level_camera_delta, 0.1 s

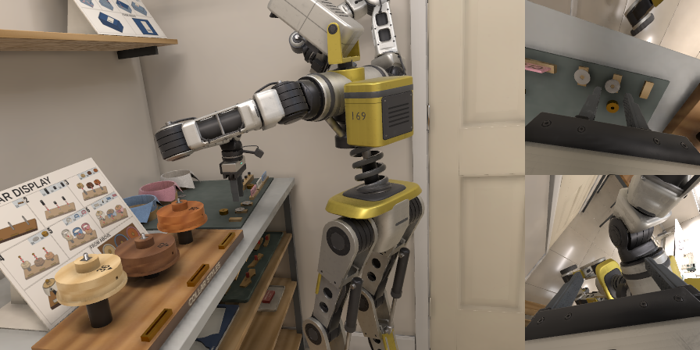R 267 74 1396, 65 64 -40, 29 -70 -65, 110. L -125 401 1279, 0 100 0, -22 0 -98, 40. Base. Camera 467, -3 26 97, 99 11 0

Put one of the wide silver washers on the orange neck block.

R500500500 L500502500 B500500500
